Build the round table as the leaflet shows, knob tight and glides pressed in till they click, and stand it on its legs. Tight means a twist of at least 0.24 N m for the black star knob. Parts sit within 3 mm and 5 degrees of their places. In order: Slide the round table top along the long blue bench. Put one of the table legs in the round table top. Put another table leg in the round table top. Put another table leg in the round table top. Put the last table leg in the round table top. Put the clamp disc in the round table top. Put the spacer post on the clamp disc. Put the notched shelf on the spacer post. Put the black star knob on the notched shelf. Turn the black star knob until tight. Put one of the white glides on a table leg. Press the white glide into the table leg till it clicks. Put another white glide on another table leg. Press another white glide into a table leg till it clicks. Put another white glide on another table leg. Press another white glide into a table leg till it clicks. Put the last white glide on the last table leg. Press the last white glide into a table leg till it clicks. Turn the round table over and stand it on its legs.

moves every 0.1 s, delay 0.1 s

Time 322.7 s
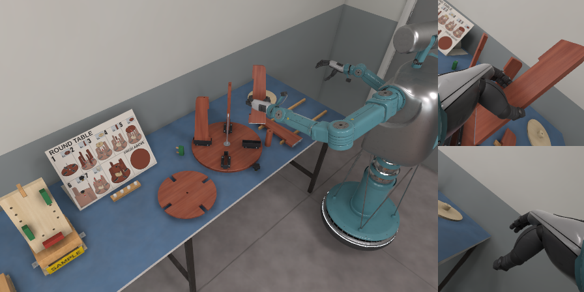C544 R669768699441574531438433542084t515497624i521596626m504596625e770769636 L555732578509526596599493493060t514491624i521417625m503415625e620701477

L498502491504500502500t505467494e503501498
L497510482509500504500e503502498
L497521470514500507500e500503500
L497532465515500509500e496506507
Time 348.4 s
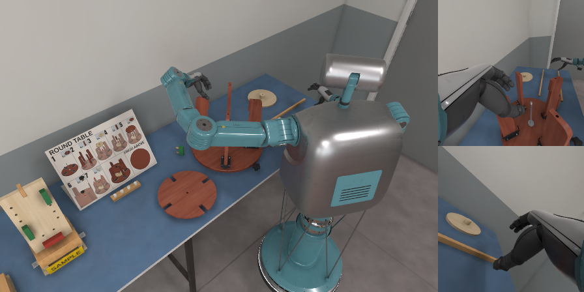C544 R641768633465574557468433567084t515497624i521596626m504596625e697769528 L492703550556583505490513401051t515486625i521420625m504420625e489686461

L496495508500500502500e499495509
L496495509500500502500e507464505
L499493514500501504500e510455510
L501493516500502504500e506470516
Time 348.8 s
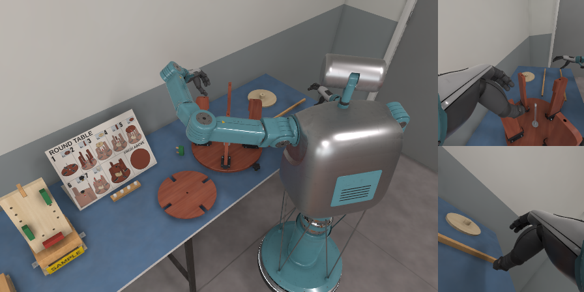C544 R641768633465574557468433567084t515497624i521596626m504596625e697769528 L491701553554584504490512401051t515486625i521420625m504420625e489681464

L498494519500502504500e505479521
L495490526499503505500e509471533
L496488533497504507500e515465546
L499489531497504507500e514473543
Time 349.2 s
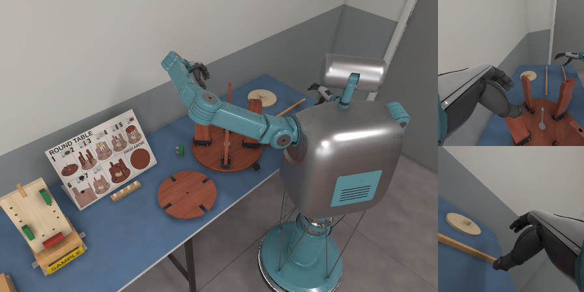C544 R641768633465574557468433567084t515497624i521596626m504596625e697769528 L489696564546589500484509402051t515486625i521420625m504420625e494664479

L500496517e508488523
L499499504
hold
hold
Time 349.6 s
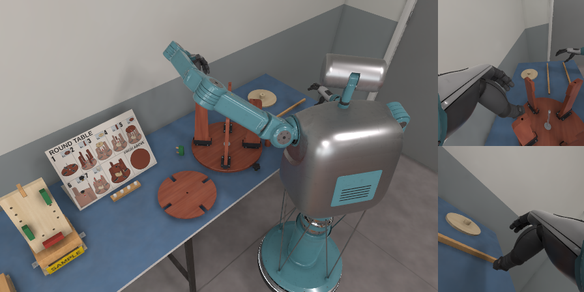C544 R641768633465574557468433567084t515497624i521596626m504596625e697769528 L489695569543590498481507402051t515486625i521420625m504420625e496661486

hold
B501496500
B504490500
B508482500
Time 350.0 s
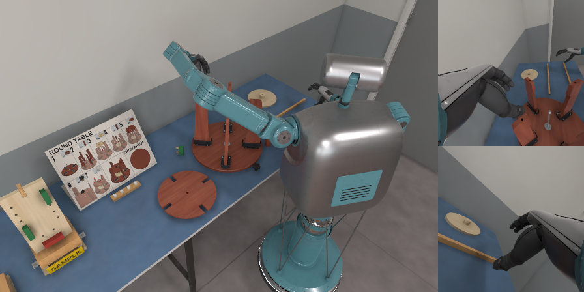C544 R642768634465574557468433567084t515497624i521596626m504596625e699769529 L490695569544590498482507402051t515486625i521420625m504420625e498661486

B511474500
B514466500
B517459500
B519453500
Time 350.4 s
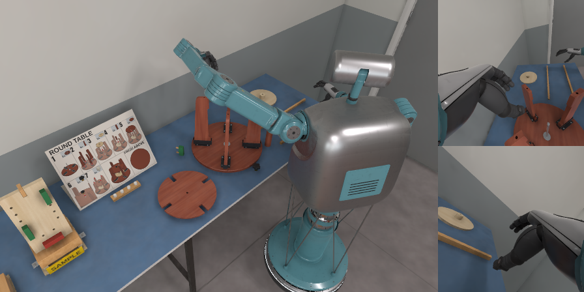C544 R655768643465574557468433567084t515497624i521596626m504596625e711769538 L503695578544590498482507402051t515486625i521420625m504420625e510661495

B521449500
B523445500
B525441500
B526438500
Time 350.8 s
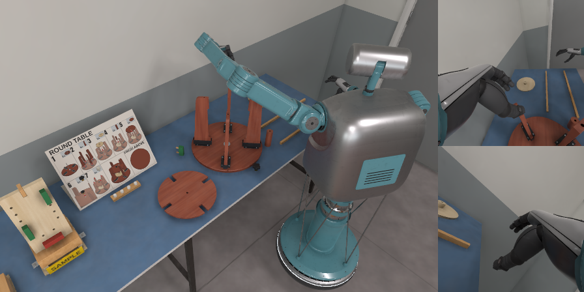C544 R674768655465574557468433567084t515497624i521596626m504596625e727769548 L522695591544590498482507402051t515486625i521420625m504420625e526661506

B526436499
B526436499
B526436500
B526438500
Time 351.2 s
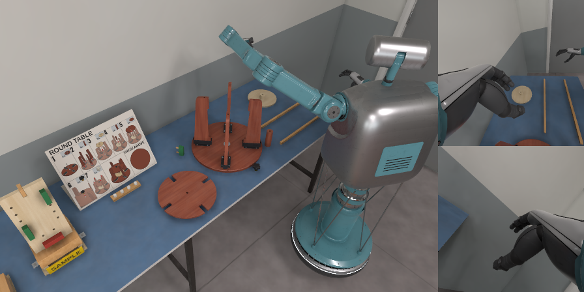C544 R702768675465574557468433567084t515497624i521596626m504596625e758769570 L550695611543590498482507402051t515486625i521420625m504420625e557661527

B525440500
B524443500
B522447500
B520453500
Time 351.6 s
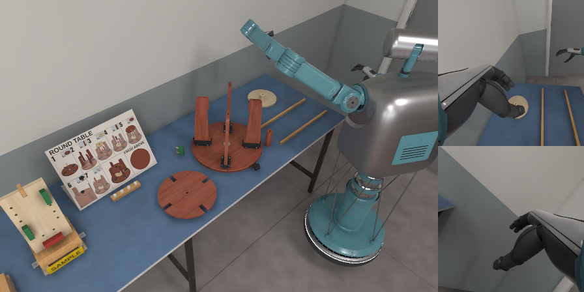C544 R725768691465574557468433567084t515497624i521596626m504596625e781769585 L573695627543590498482507402051t515486625i521420625m504420625e580661543

B517459500
B514465500
B511472500
B509480500
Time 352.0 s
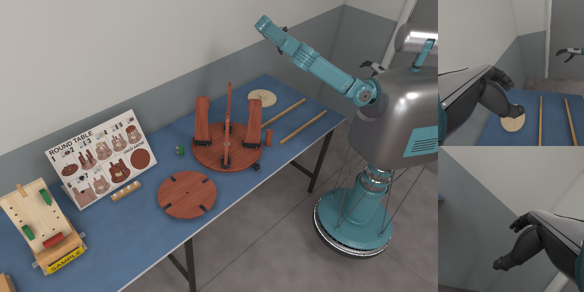C544 R738768699465574557468433567084t515497624i521596626m504596625e792769593 L586695636543590498482507402051t515486625i521420625m504420625e592661551

B506487500
hold
hold
hold
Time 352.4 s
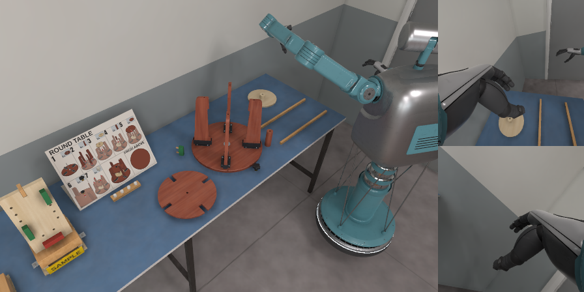C544 R742768702465574557468433567084t515497624i521596626m504596625e798769597 L590695639543590498482507402051t515486625i521420625m504420625e597661555

hold
hold
hold
hold
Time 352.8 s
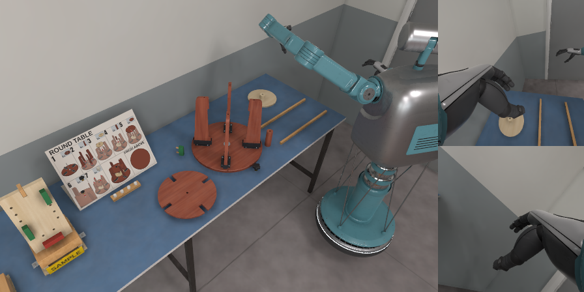C544 R742768702465574557468433567084t515497624i521596626m504596625e798769597 L590695638543590498482507402051t515486625i521420625m504420625e597661555

L493521501506500505500
L486543502512500510500
L483554502515499512500
L485554502516499513500
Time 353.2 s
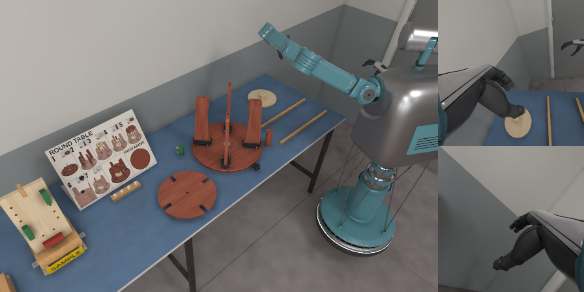C544 R742768702465574557468433567084t515497624i521596626m504596625e798769597 L585709639533594511481518404051t515486625i521420625m504420625e593669548

L488553501515499514500
L489553501515499514500
L490553502515498514500
L493553503514498514500
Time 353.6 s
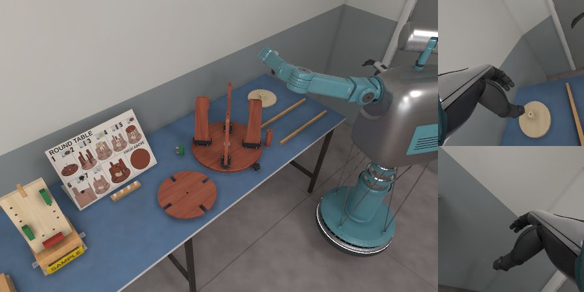C544 R742768702465574557468433567084t515497624i521596626m504596625e798769597 L579732641514594532477535409051t515486625i521420625m504420625e588685538

L495552503512497514500
L496551504511496515500
L498550508509495517500
L500547511506495517500
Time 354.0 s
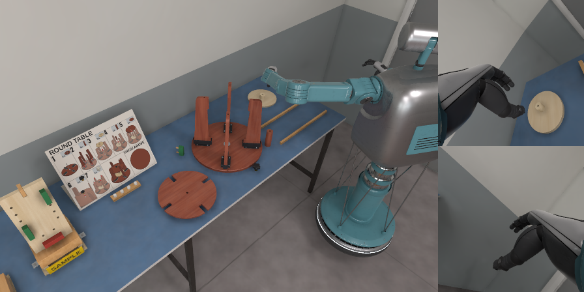C544 R742768702465574557468433567084t515497624i521596626m504596625e798769597 L577750643496589546474544414051t515486625i521420625m504420625e587693536

L501533509503496512500
L501517506501498507500
L501507504500499504500
L500507503499499503500
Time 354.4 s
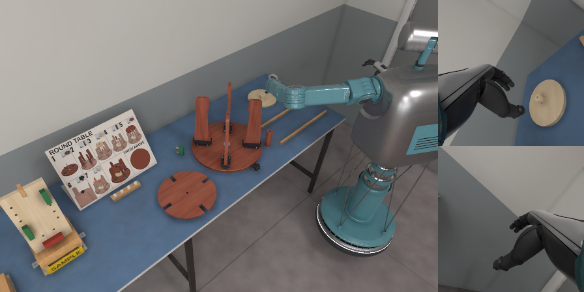C544 R742768702465574557468433567084t515497624i521596626m504596625e798769597 L577762647480585549471543415051t515486625i521420625m504420625e587702538

L499507503499498503500
L500506504
Re500500500 L502505505500499502500
L503504506500500503500e498502506
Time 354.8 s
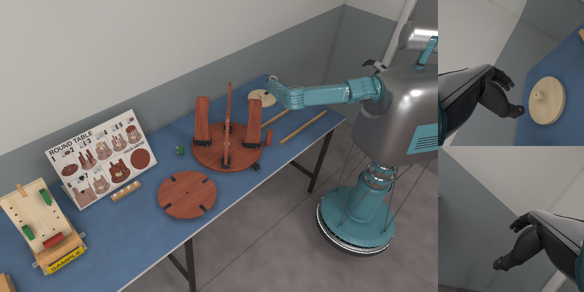C544 R742767702465574557468433567084t515497624i521596626m504596625e798767597 L577765649476584549471542414051t515486625i521420625m504420625e587704541

L503505506500499503500e498500505
L499501504500498504500e499496505
L500505502499499504500e499498507
Re500500499 L500506503499499503500e499494510
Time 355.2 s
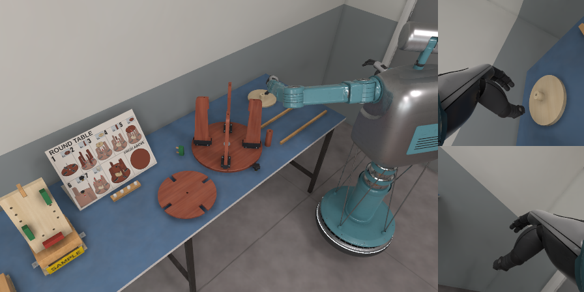C544 R742768702465574557468433567084t515497624i521596626m504596625e798769597 L577766650472583548470540413051t515486625i521420625m504420625e587704542

L500507505500499503500e498494510
L501510512498498506500e499494521
L502518523494497511500
L502522532490496514500
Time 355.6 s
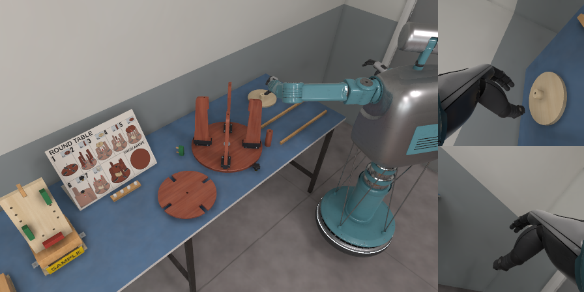C544 R742768702465574557468433567084t515497624i521596626m504596625e797769597 L578771656463582544469534411051t515486625i521420625m504420625e586701553

L500518536487496515500e511484564
L499513536485497514500e517484564
L499510535484498512500e525481565
L499515529486498509500e524494552
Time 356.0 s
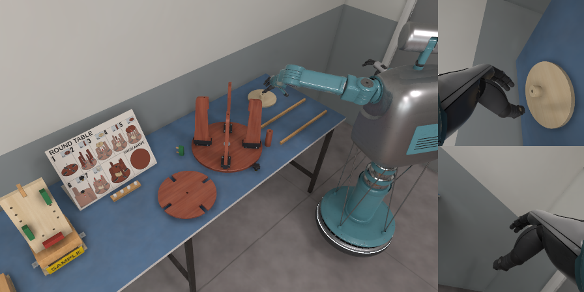C544 R742768702465574557468433567084t515497624i521596626m504596625e797769597 L577777668447580528468512406051t515486625i521420625m504420625e590697572

L500526518492499505500e516515531
L501530506496500502500e507525513
L500517501499500500500
hold
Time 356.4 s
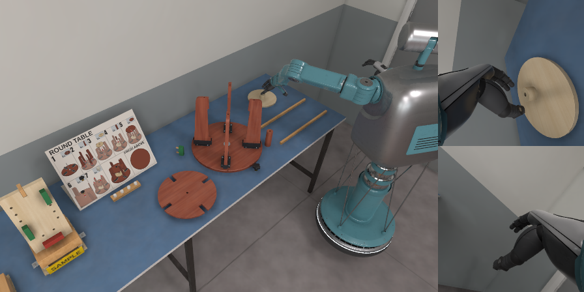C544 R742768702465574557468433567084t515497624i521596626m504596625e797769597 L576786674441579519469500405051t515486625i521420625m504420625e598700588

hold
L500501499
L500502500
L500509500
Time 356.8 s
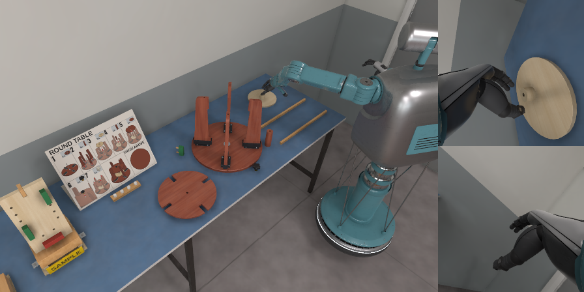C544 R742768702465574557468433567084t515497624i521596626m504596625e798769597 L576787674442579519469500405051t515486625i521420625m504420625e597701588

L501517501e501519499
L500521500e501523499
L499519499e501521498
L500512500e501514498
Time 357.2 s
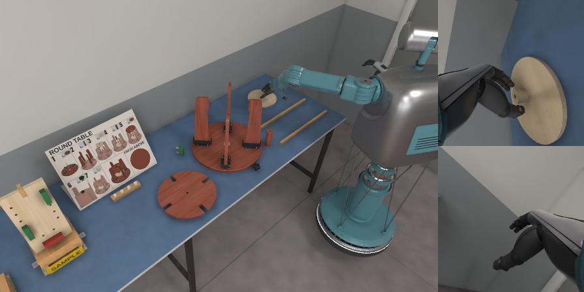C544 R742768702465574557468433567084t515497624i521596626m504596625e798769597 L576794674442579519469500405051t515486625i521420625m504420625e598707588

hold
hold
Lt500497500i500503500m500503500
Lt500492500i500508500m500508500
Lt500488500i500512500m500512500
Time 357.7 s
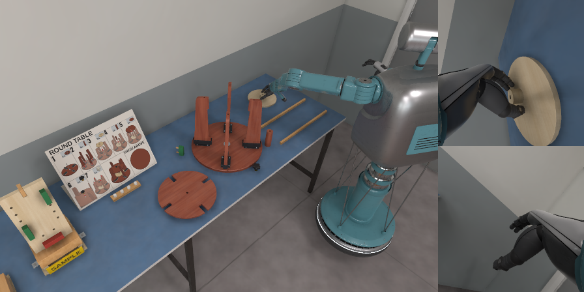C544 R742768702465574557468433567084t515497624i521596626m504596625e798769597 L576796674442579519469500405048t516485625i521422625m504422625e598711587

Lt500489500i500512500m500512500
Lt500489500i500512500m500512500
Lt500502500i500503500m500505500
Lt500496499i500503499m500500499
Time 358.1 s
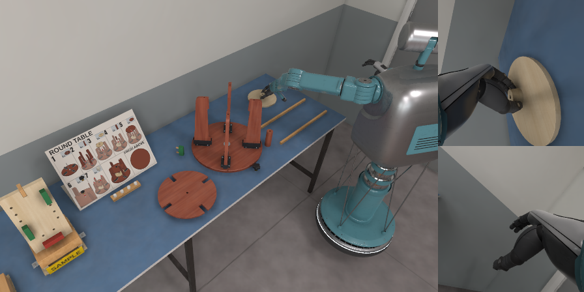C544 R742768702465574557468433567084t515497624i521596626m504596625e798769597 L576795675442579519469500405027t515476625i521433626m504434626e598711587

Lt501486496i499507497m500501498
Lt502477493i499511496m500504497
Li499512496m500506498
Lt502479494i500514496m500507498
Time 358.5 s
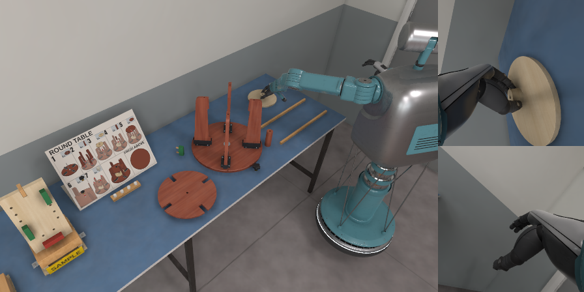C544 R742768702465574557468433567084t515497624i521596626m504596625e798769597 L576796674442579519469500405025t516474624i521433625m504434625e598711587

Li500515496
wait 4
L500500499
hold
hold
hold
L500497500
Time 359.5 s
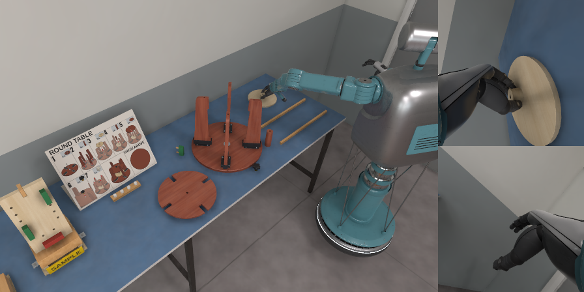C544 R742768702465574557468433567084t515497624i521596626m504596625e798769597 L576795674442579519469500405025t516474624i522433625m504435625e598711587

L500492500
L499481500
L498470498501500500500e490485486
L491461493506502501500e483490468
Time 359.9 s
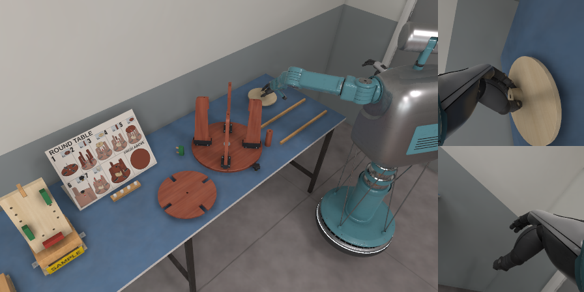C544 R742768702465574557468433567084t515497624i521596626m504596625e798769597 L576790674442579519469500405025t516474624i522433625m504435625e597708586

L483459486512505501500
L476458480516507501500
L474457476516508501500
L475455475515507501500
